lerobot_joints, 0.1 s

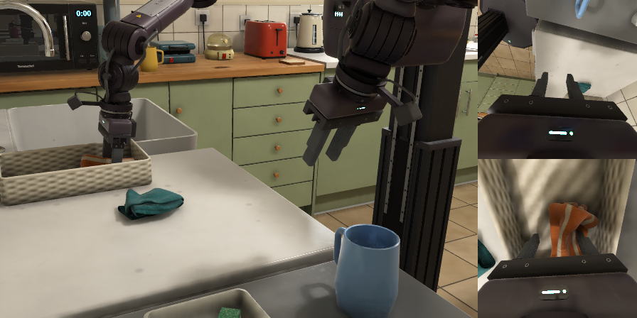R joints 87 21 -116 59 -59 5 -48, 628 -182 872, 14 -1 -99, -1 -100 1, 75. L joints 101 85 -104 115 -71 20 40, 406 296 1021, 5 -43 -90, 99 12 0, 37. Torso joints 791. Base. Camera 847 890 1258, -43 -85 -32, -90 44 2
{"right_j1.pos": 86.9, "right_j2.pos": 20.8, "right_j3.pos": -115.6, "right_j4.pos": 58.7, "right_j5.pos": -59.2, "right_j6.pos": 5.2, "right_j7.pos": -47.6, "right_grip.pos": 68, "left_j1.pos": 101.2, "left_j2.pos": 84.8, "left_j3.pos": -103.5, "left_j4.pos": 115.4, "left_j5.pos": -70.8, "left_j6.pos": 20.0, "left_j7.pos": 40.4, "left_grip.pos": 33, "t1.pos": 790.5, "forward.pos": 0.0, "left.pos": 0.0, "turn_left.pos": 0.0}

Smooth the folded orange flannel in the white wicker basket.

{"right_j1.pos": 86.5, "right_j2.pos": 21.4, "right_j3.pos": -115.7, "right_j4.pos": 58.4, "right_j5.pos": -58.8, "right_j6.pos": 5.7, "right_j7.pos": -48.3, "right_grip.pos": 72, "left_j1.pos": 101.3, "left_j2.pos": 84.7, "left_j3.pos": -103.5, "left_j4.pos": 115.3, "left_j5.pos": -70.8, "left_j6.pos": 20.1, "left_j7.pos": 40.5, "left_grip.pos": 33, "t1.pos": 790.3, "forward.pos": 0.0, "left.pos": 0.0, "turn_left.pos": 0.0}
